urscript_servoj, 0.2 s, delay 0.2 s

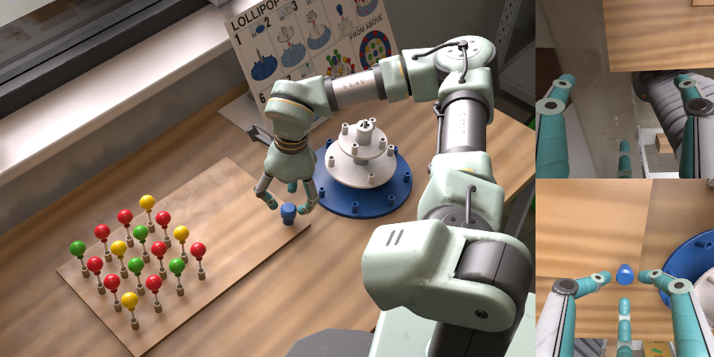R joints 100 90 -117 111 -122 88 -41, 330 -514 835, 0 0 -100, -80 -59 0, 45, tips 0 -30 146, 27 15 147, -27 15 147. L joints 115 41 -90 113 -107 121 -58, 415 180 1103, 0 0 -100, 0 -100 0, 142, tips 0 82 147, 71 -41 147, -71 -41 147. Torso joints 339. Base. Camera 87 348 1887, 21 -64 -74, -95 -31 0
servoj([1.7473, 1.5777, -2.0475, 1.9323, -2.1293, 1.5277, -0.7114]) # right
rq_move(175) # right
set_thumb([0.000, -0.030, 0.146]) # right
set_index([0.027, 0.015, 0.147]) # right
set_middle([-0.027, 0.015, 0.147]) # right
servoj([2.0153, 0.7214, -1.5674, 1.9679, -1.8734, 2.1168, -1.0196]) # left
rq_move(0) # left
set_thumb([0.000, 0.082, 0.147]) # left
set_index([0.071, -0.041, 0.147]) # left
set_middle([-0.071, -0.041, 0.147]) # left
set_torso([0.339])
set_base([0.000, 0.000, 0.0000])

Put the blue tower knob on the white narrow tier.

servoj([1.6983, 1.5542, -2.0765, 1.9051, -2.1098, 1.4293, -0.6709]) # right
rq_move(174) # right
set_thumb([0.000, -0.031, 0.146]) # right
set_middle([-0.027, 0.015, 0.146]) # right
set_base([0.000, 0.000, -0.0001])
